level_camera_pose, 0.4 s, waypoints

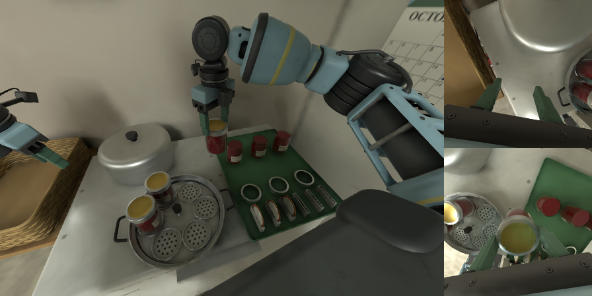R -19 255 376, 0 100 0, 64 0 77, 70. L -439 294 272, 4 99 16, 95 1 -31, 58. Base. Camera 496, 0 68 74, 100 0 0
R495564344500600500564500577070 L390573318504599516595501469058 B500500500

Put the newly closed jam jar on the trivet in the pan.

R472567322499600500521500598060 L390573318504599517595501469058
